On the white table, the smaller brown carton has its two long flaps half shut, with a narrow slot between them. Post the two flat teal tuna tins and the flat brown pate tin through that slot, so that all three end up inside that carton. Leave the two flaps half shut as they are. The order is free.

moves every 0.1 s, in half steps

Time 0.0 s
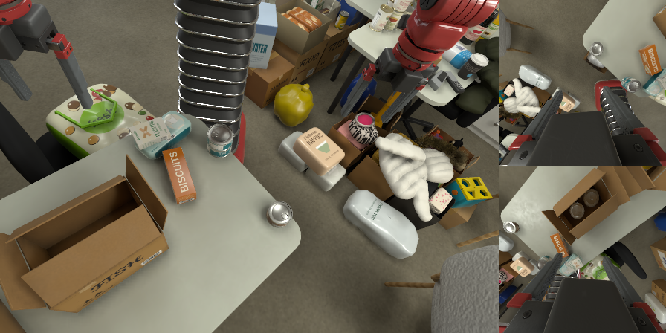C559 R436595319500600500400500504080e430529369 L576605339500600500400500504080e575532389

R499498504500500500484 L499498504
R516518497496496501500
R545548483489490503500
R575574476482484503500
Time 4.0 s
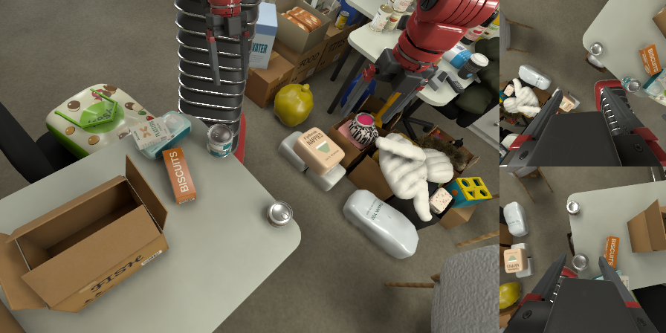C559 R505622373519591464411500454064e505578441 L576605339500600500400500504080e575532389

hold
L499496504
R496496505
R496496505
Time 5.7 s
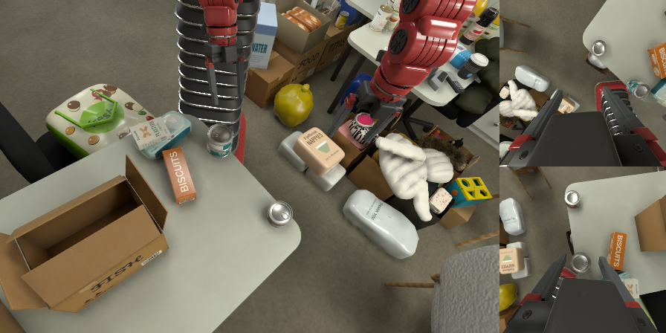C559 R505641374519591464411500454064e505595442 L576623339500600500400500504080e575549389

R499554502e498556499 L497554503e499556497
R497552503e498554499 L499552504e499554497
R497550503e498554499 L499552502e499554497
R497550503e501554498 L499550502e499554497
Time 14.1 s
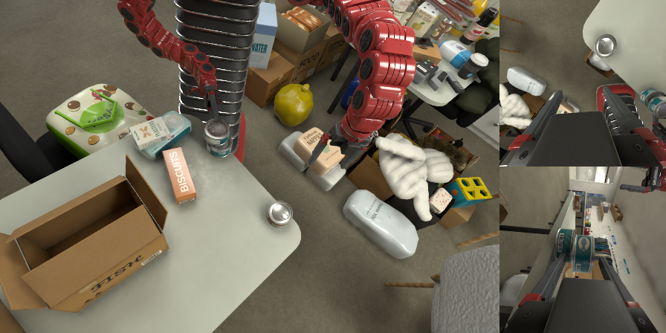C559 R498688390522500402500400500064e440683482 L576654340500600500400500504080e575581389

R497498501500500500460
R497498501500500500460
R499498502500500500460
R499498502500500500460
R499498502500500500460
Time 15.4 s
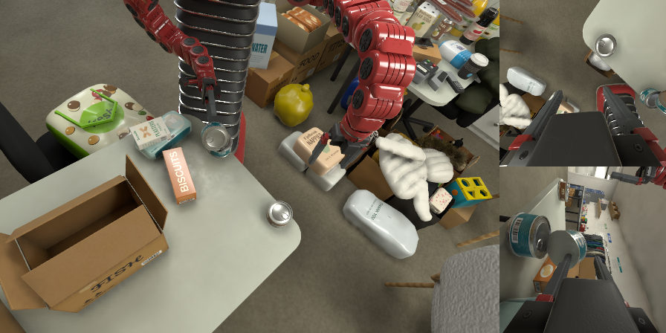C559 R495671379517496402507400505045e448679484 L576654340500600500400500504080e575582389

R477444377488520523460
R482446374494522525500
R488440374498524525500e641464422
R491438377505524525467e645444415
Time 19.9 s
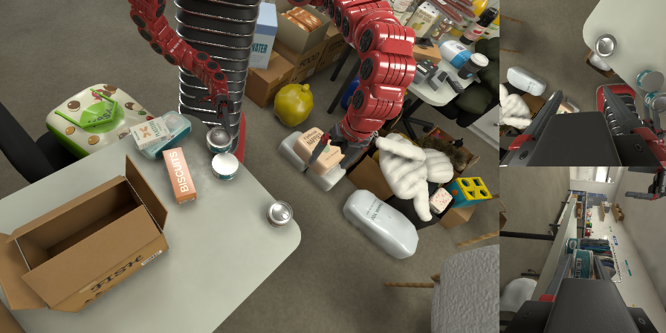C559 R509689382521500402498400499040e453686477 L576654340500600500400500504080e575582389

R478392451486508485500
R468396431482514477500
R461398418482520471500e538494443
R460404416483522467500e548494438
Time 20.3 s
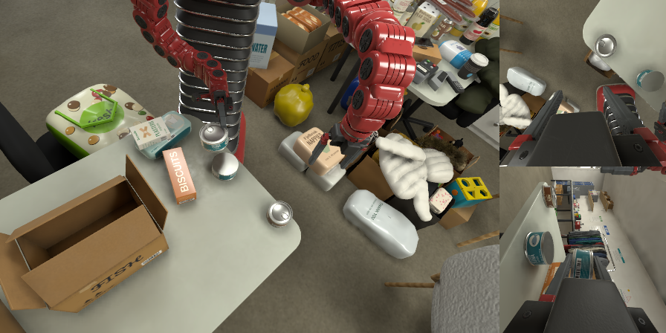C559 R504671370512489401485402509040e457684471 L576654339500600500400500504080e575582389

R457410419486524464500
R456414421486526464500
R458416423489526463500
R457420425491526463500
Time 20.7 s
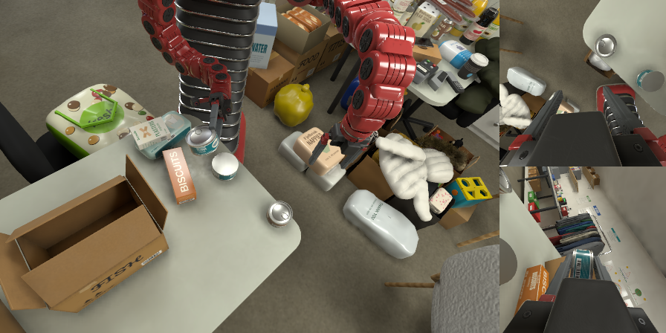C559 R497657356493481402467408520040e466682460 L576654339500600500400500504080e575582389

R456418427491526463500
R453422430491526463500
R453422432491526461500
R453426432491524461500
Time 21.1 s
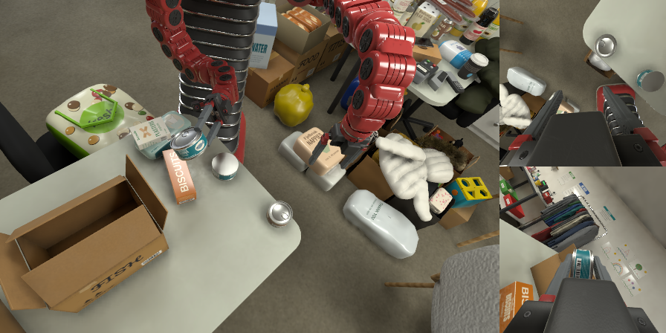C559 R489643343474480406451418531040e477677446 L576654339500600500400500504080e575582389

R453428432491524461500
R452430434493524462500
R450432435493524462500
R447430437494522460500
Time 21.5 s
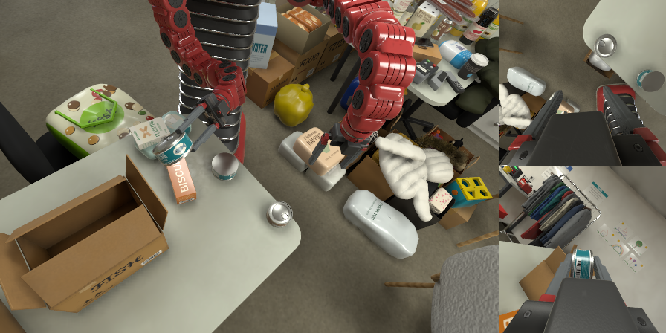C559 R481632331456484412439433542040e487668431 L576654339500600500400500504080e575582389

R445436436494522460500
R443444437496522461500
R443448437496522461500
R440456438497520459500
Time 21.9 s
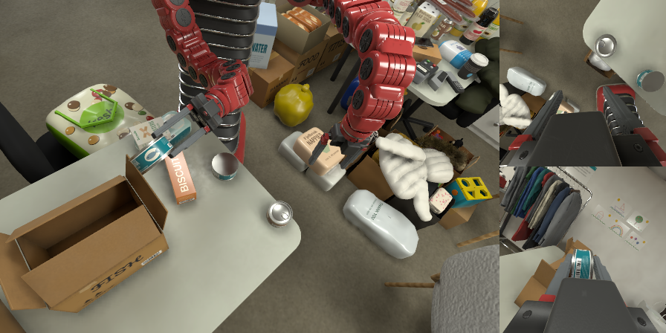C559 R471622319442494419432449553040e493655415 L576654339500600500400500504080e575582389

R438470440497520459500
R435480441497518459500
R434490443499518458500
R434500445501518458500
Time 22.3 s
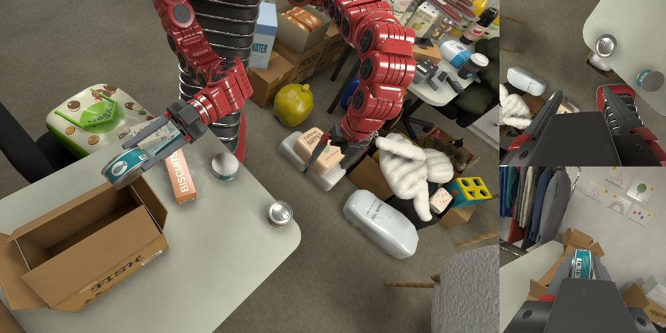C559 R460620309433509427429467562040e494642401 L576654339500600500400500504080e575582389

R434504445499518458500
R433510447501518458500
R433514449500518456500
R433518453502518456500
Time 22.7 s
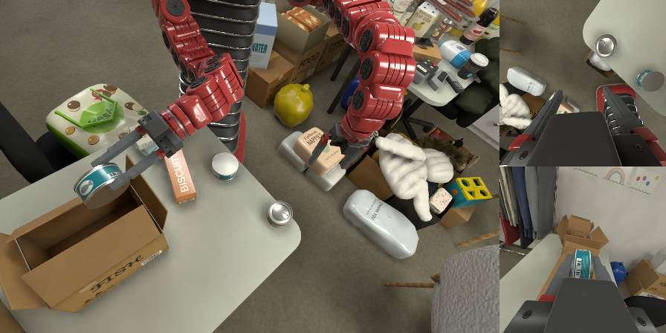C559 R449622299429526435430485570040e489629388 L576654339500600500400500504080e575582389

R435520454500516456500
R440518459501516458500
R456512473501510471500
hold
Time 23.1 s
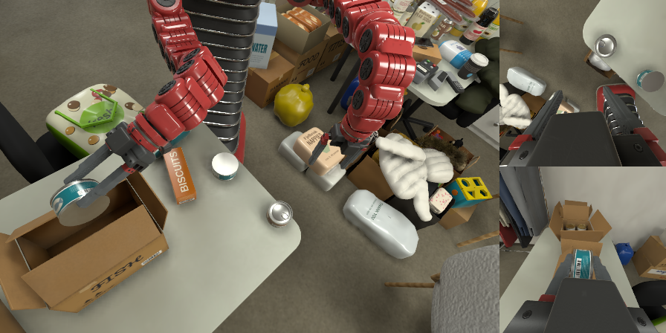C559 R439625292431542441435499576040e481617377 L576654339500600500400500504080e575582389

hold
R499500504
hold
hold
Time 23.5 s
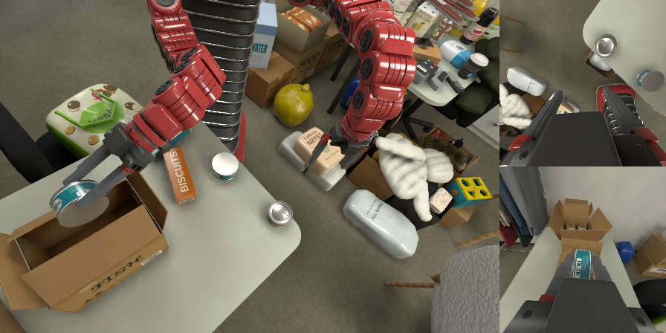C559 R439625292431542441435500576040e480617377 L576654339500600500400500504080e575582389

hold
R499522502
R499546502
R499564502
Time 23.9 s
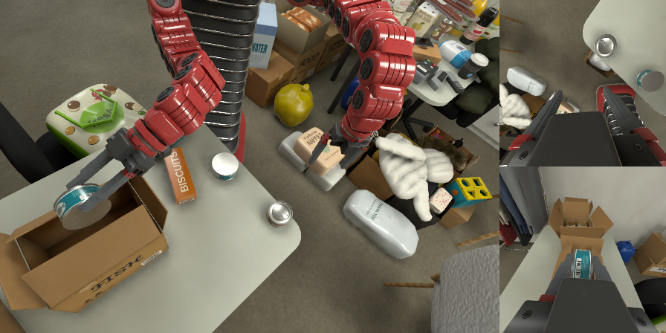C559 R439630292431542442435499576040e480619377 L576654339500600500400500504080e575582389

R497562501498500499500
R499556502
R499550504
R499546504
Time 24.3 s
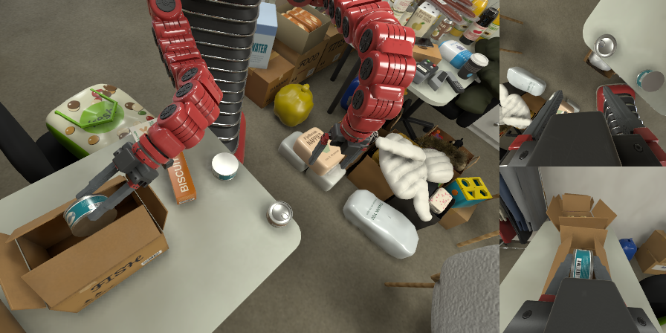C559 R439640292431542441435500576040e479626379 L576654339500600500400500504080e575582389

R497538503
R497524503
hold
hold
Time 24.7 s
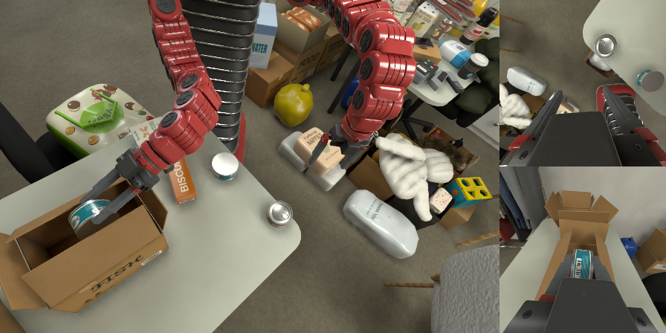C559 R439645292431542441435500576040e479630380 L576654339500600500400500504080e575582389

hold
R499496502
hold
R499496502500500500514
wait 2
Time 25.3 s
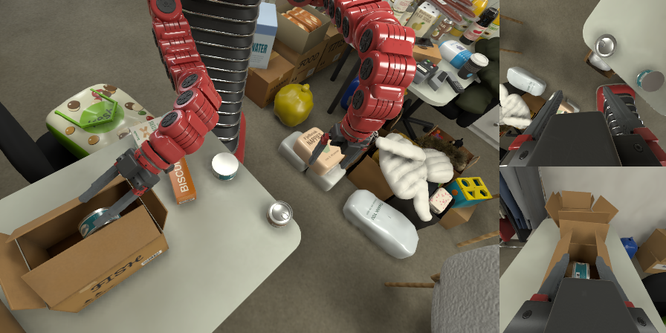C559 R440645292431542441435500576054e479629380 L576654339500600500400500504080e575582389

hold
hold
hold
hold
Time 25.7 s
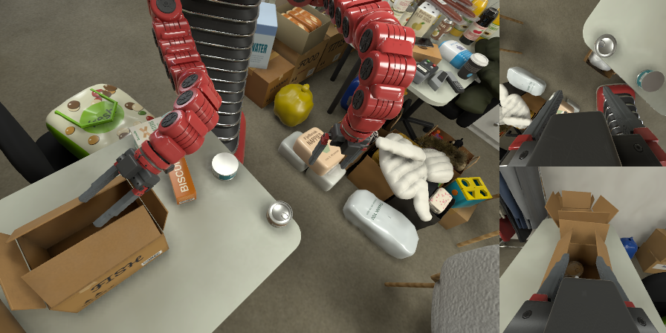C559 R439645292431542441435500576054e479629380 L576654339500600500400500504080e575582389

R497498503
hold
hold
R501466503500500500510
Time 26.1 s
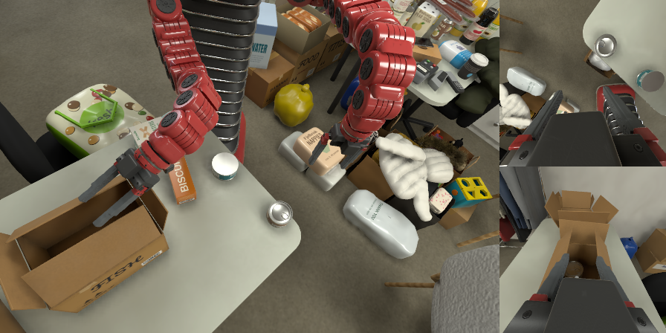C559 R439645292431542441435500576054e479629380 L576654339500600500400500504080e575582389

R508440507501500498500
R538438527504498495500
R570464550506498494500
R597496565511496493500
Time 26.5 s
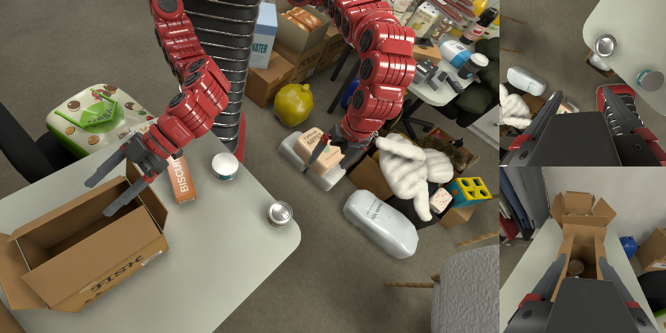C559 R447637297433546441434500575064e483625381 L576654340500600500400500504080e575582389

R606514574511496491500
R606528576511494491500
R604540580514494490500
R600548581514492490500
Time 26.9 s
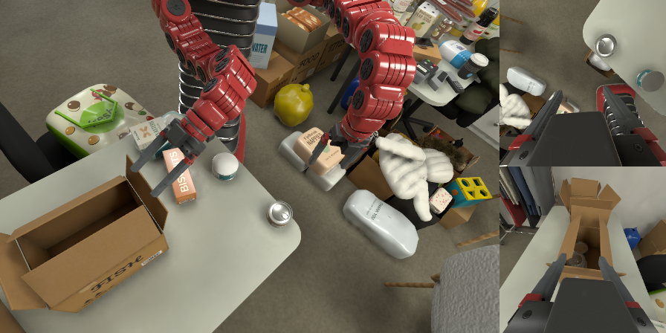C559 R465641310439553442431500572064e494627391 L576654339500600500400500504080e575582389

R595560582514492488500
R592568580514490488500
R588572579515490486500
R583580582517488487500
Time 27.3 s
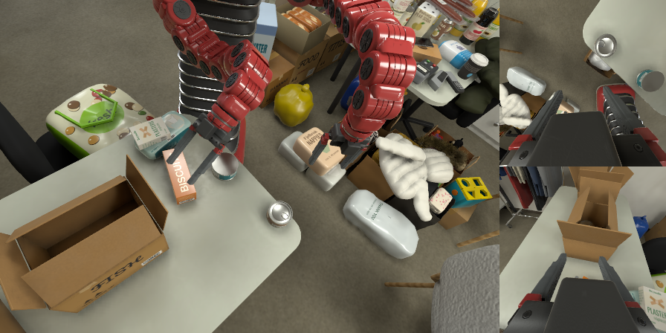C559 R481653323447562442426499567064e503633403 L576654340500600500400500504080e575582389

R578584584519488487500e530526569
R574586583519488485500e525526571
R571588584519486485500e519526569
R569588585520486483500
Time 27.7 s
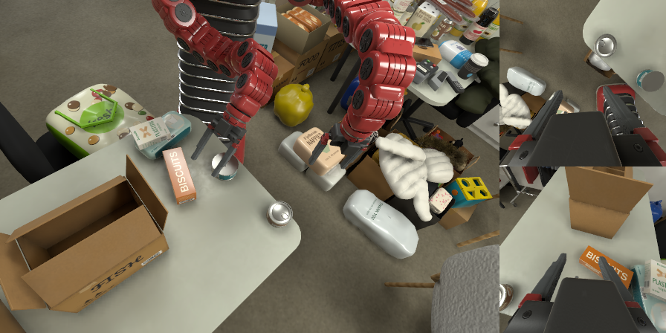C559 R494668337457572446421499561064e507638415 L576654340500600500400500504080e575581389

R565584584518486485500
R559580582518488485500
R550568573515488486500
R534544551511492491500
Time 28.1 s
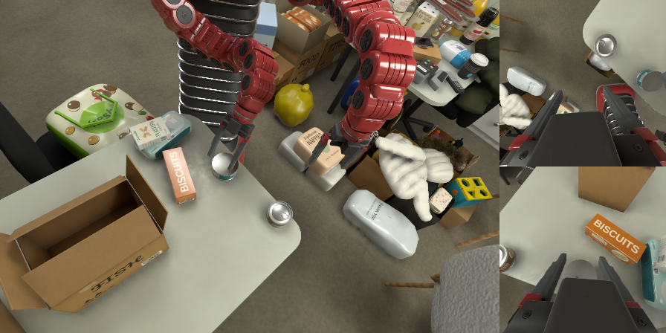C559 R504681351468581450416500554064e509643427 L576654340500600500400500504080e575581389

R515522526
R504504508503500499500
hold
hold
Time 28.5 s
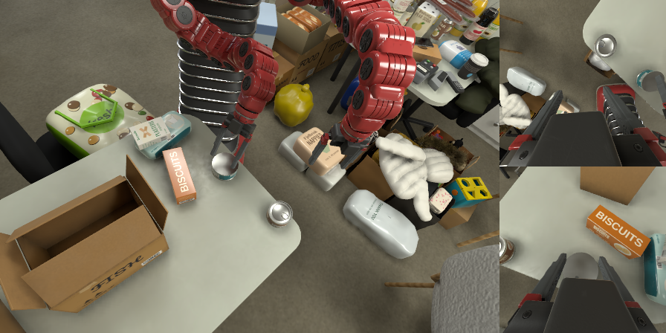C559 R506683353469582451416500554064e509644429 L576654339500600500400500504080e575581389

R492528487
R486558472
R478574463
R478568463
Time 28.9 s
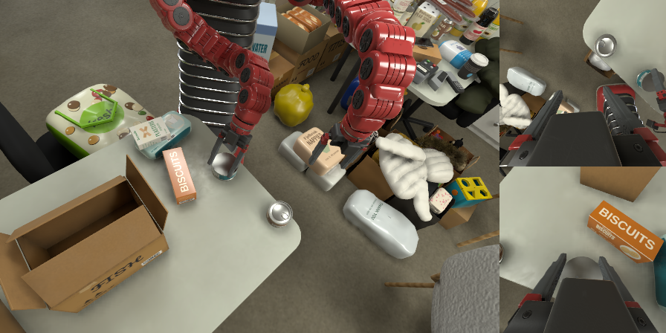C559 R503692348468582452416499554064e506647426 L576654339500600500400500504080e575581389

R485554476
R494540494
R504520508
R511512518
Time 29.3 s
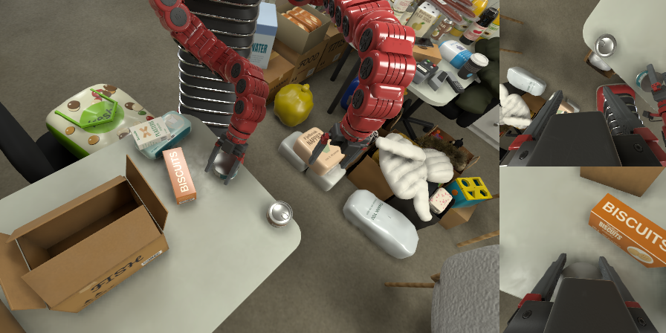C559 R502699346469582452416500554064e503651424 L576654340500600500400500504080e575581389

R513506523
R513504523
R513500525
R512500523
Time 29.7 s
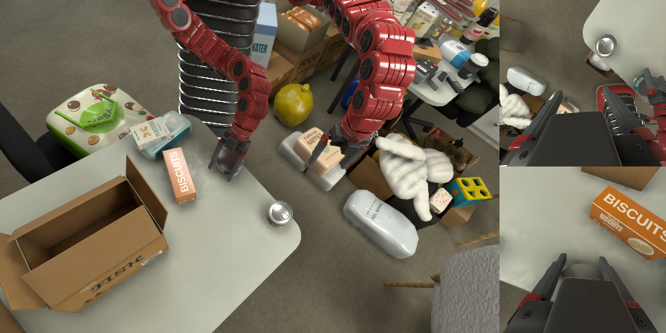C559 R505699350469582452416500554064e504652427 L576654339500600500400500504080e575581389

R512498523
R512498521
R512498521
R510498520
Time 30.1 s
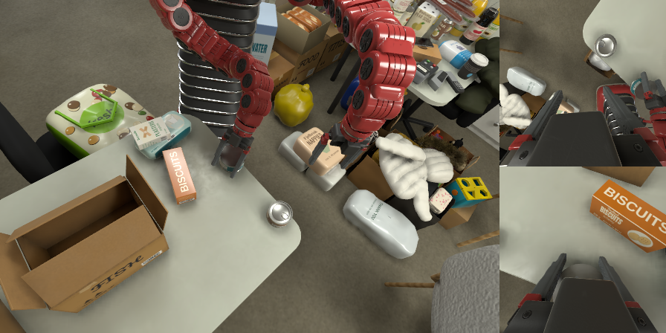C559 R507699353469582452416500554064e505652430 L576654339500600500400500504080e575581389

R508498515
hold
hold
hold
R502474507
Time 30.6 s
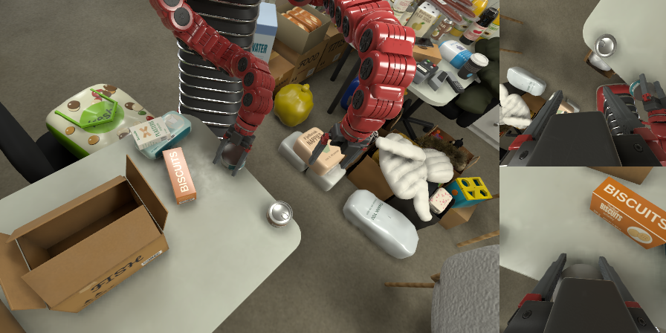C559 R508699355469582452416500554064e506652431 L576654339500600500400500504080e575581389

R506448513
R516424528
R525420546501498504500e539452536
R533422559499490515500e545456555
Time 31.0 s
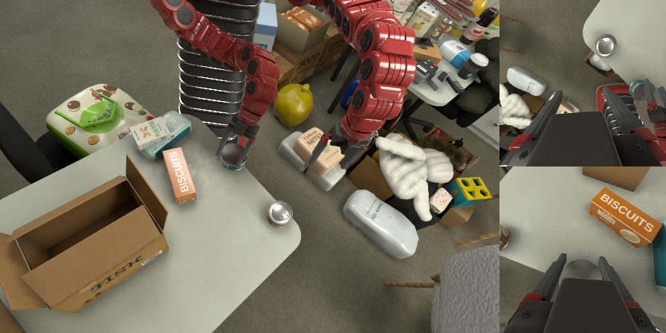C559 R510689359470582451415500553064e510647435 L576654339500600500400500504080e575581389

R536432564498482527500e545464563
R531450559497476535500
R526468550496476539500
R521482540495474541500
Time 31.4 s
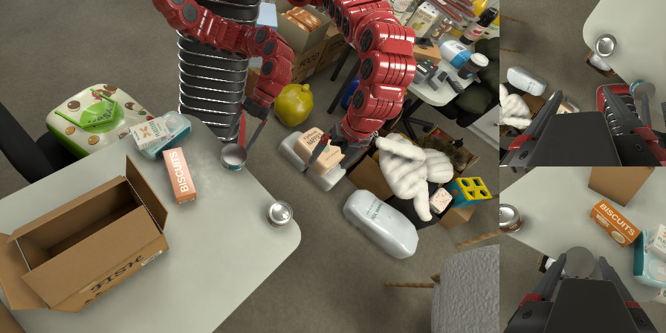C559 R516680369463575446410486542064e516643446 L576654340500600500400500504080e575581389

R518490535495474541500
R517496533497474541500
R515500530498476539500
R513504525496476539500
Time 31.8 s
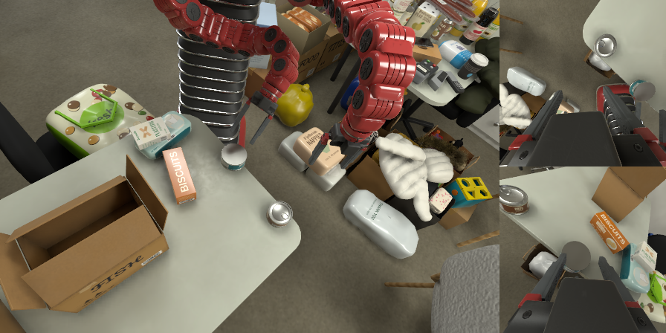C559 R519679374454563438411465529064e518647453 L576654340500600500400500504080e575581389

R513508525496476539500
R512508523496476539500
R512510523498476539500
R508514520497476541500
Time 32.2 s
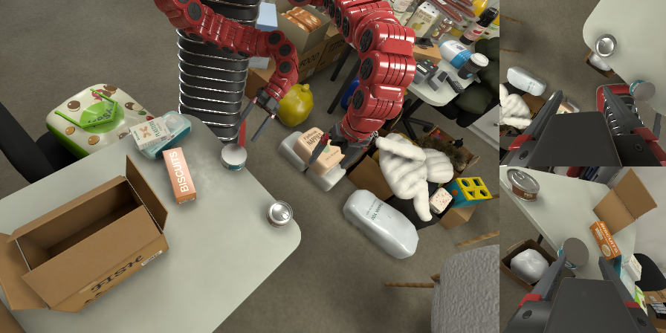C559 R522681378450550429419445518064e518652458 L576654340500600500400500504080e575581389

R506516519497476541500
R505518516497478541500
R505520516497478541500
R505520516497478541500
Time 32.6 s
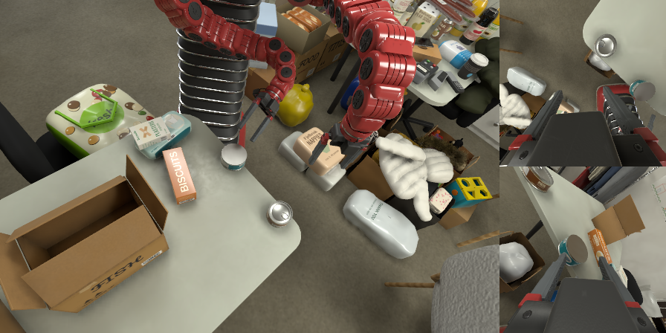C559 R523684381450536422433426509064e517658462 L576654340500600500400500504080e575581389

R504520514497478541500
R504522514497478541500
R503522511498478539500
R505524512499478542500
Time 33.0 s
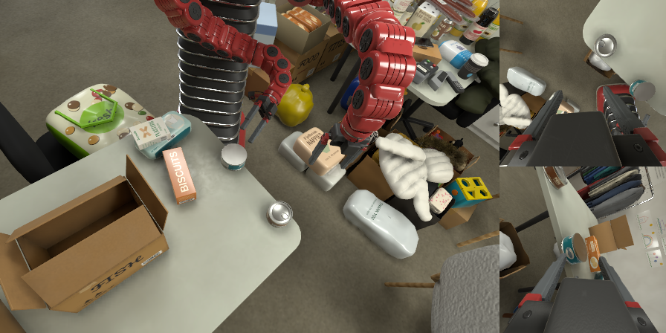C559 R524688383453522415453412503064e514664465 L576654340500600500400500504080e575581389

R503524509497478541500
R504524508497478541500
R503526503497478541500
R501526498497480541500
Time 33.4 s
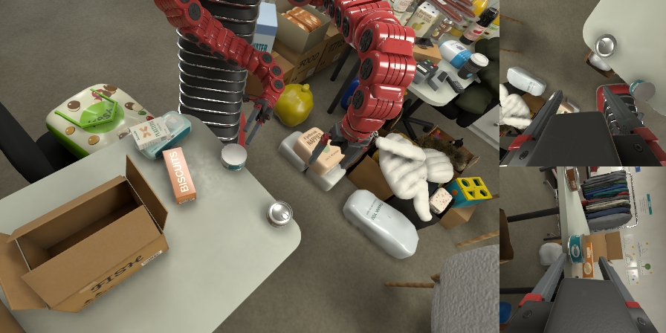C559 R525693384460510409477403500064e510670466 L576654340500600500400500504080e575581389

R497526489498480539500
R492522472498482533500
R486514453499486523500
R482506446498492512500
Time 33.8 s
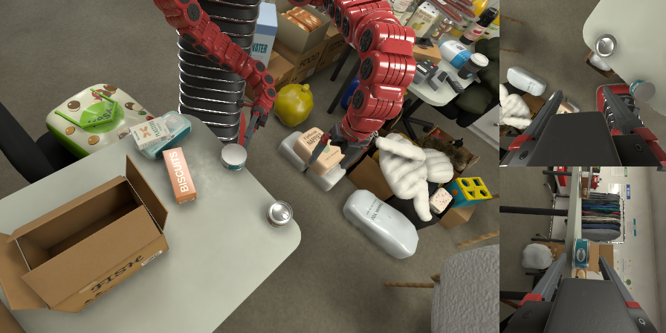C559 R524697380469501405498400500064e505675464 L576654340500600500400500504080e575581389

R480500445
R483500455
R486498464
R488498477
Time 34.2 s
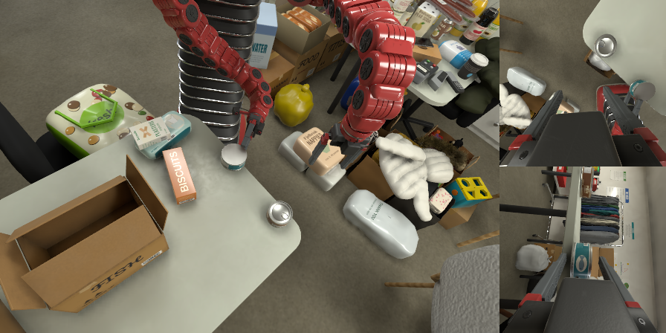C559 R522698371470500405500400501064e503677459 L576654339500600500400500504080e575581389

hold
hold
hold
R499498502500500500460
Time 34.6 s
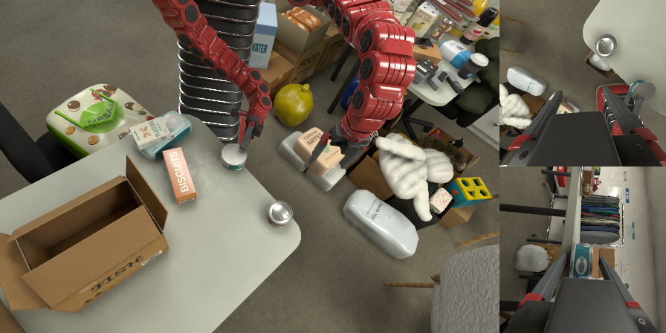C559 R521698369470500405500400500064e503677458 L576654340500600500400500504080e575581389

R499498502500500500460
R499498502500500500460
R499498502500500500460
R499496502500500500490
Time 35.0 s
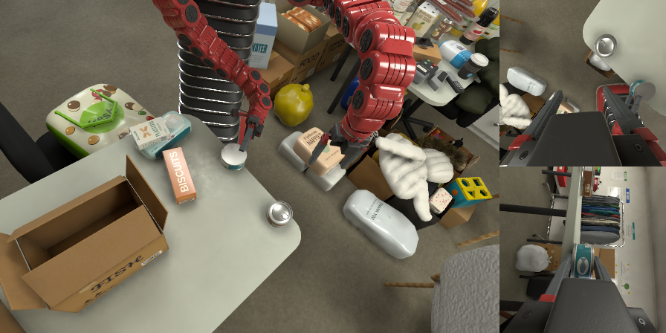C559 R521698369470500405500400500040e503677458 L576654339500600500400500504080e575581389

R499496502500500500490
R497492501500500500490
R499470502
R498442499
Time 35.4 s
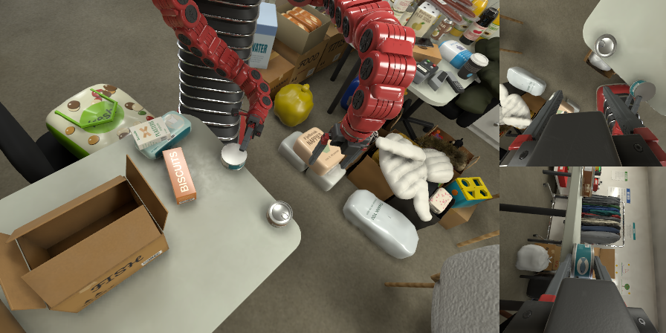C559 R521697369470501405500400499040e502677459 L576654339500600500400500504080e575581389

R494412494497504497500
R485390482492508491500
R471384465488514484500
R460384447487520477500
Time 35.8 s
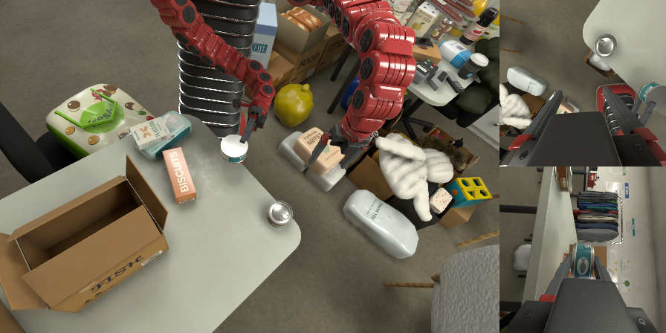C559 R519680366467501406495400501040e502674460 L576654340500600500400500504080e575581389

R450390433485524470500
R448396426485526468500
R443400425484526465500
R441404424485528463500
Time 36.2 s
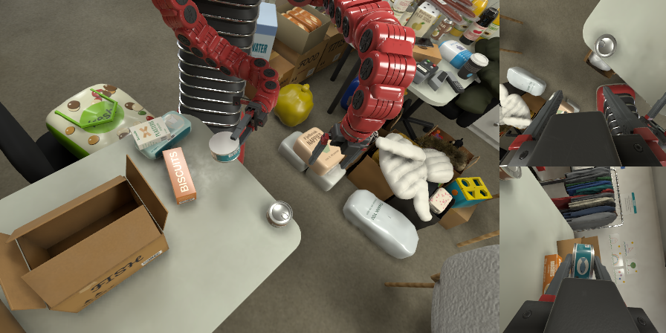C559 R511662354453501412477403511040e507666449 L576654339500600500400500504080e575581389

R436410426485526463500
R437412427485526463500
R435416428485524463500
R435416428483524463500
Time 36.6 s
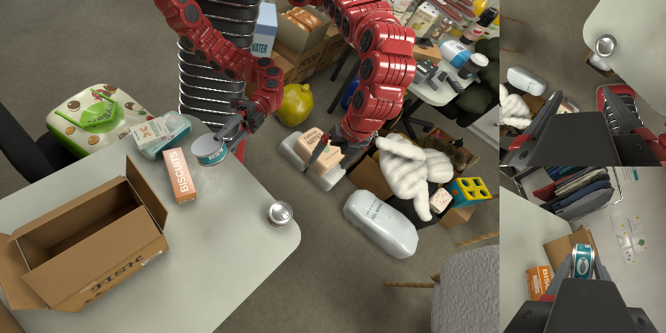C559 R500648341440506420459412525040e511656433 L576654339500600500400500504080e575581389

R431418427483524463500
R429420428483524463500
R426424430485522462500
R424428431485522462500
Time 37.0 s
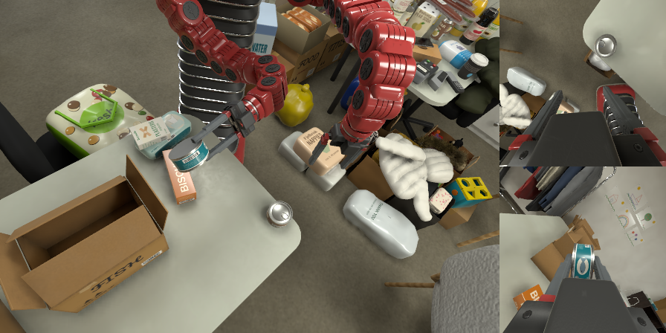C559 R488634327431513429445426540040e512643416 L576654339500600500400500504080e575581389

R421436432485520462500
R417442433483520461500
R415454432486518460500
R410462433486518460500
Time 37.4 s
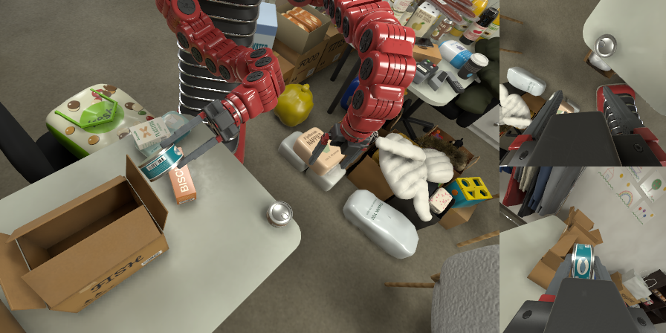C559 R475625315427524437436445553040e507629400 L576654339500600500400500504080e575582389

R408478432486518458500
R406488434484518457500
R405500436486516458500
R407506438486516458500
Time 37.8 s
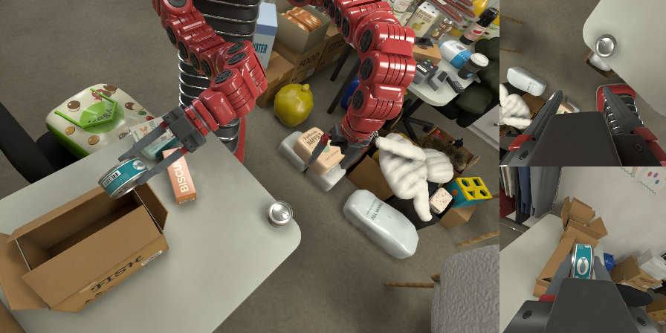C559 R459623303427538443431467565040e496618385 L576654339500600500400500504080e575582389

R404512439486516458500
R403516443486516458500
R406516446486514458500
R414518455488512460500
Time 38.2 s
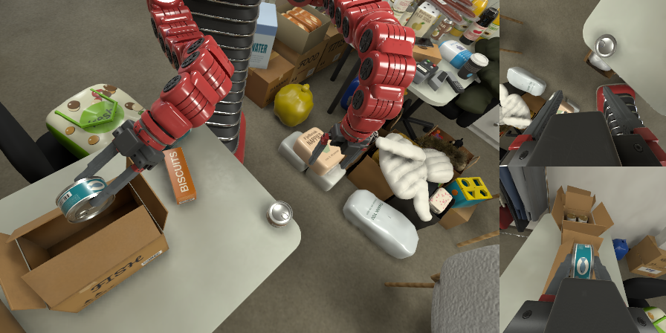C559 R442625292433552447433489574040e481608374 L576654339500600500400500504080e575582389

R440512472490508472500
R469502486
hold
hold
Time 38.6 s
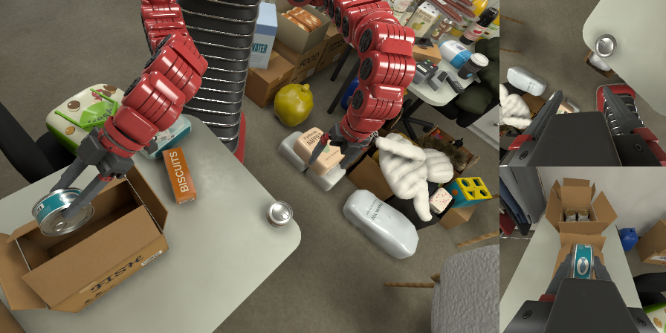C559 R435627288438558447435500576040e473605371 L576654339500600500400500504080e575582389

hold
R499524502
R499548504
R499566504
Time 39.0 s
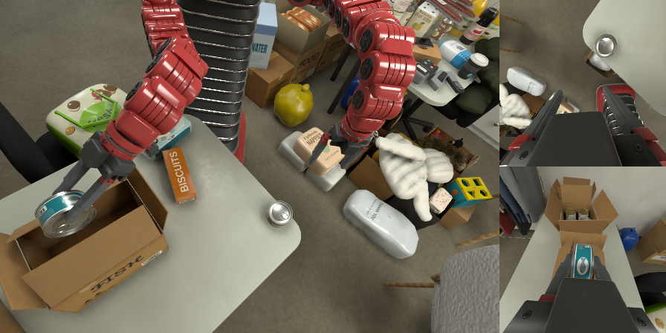C559 R435631288438558447435500576040e472608371 L576654339500600500400500504080e575582389

R499564504
R499558504
R499550504
R497528503
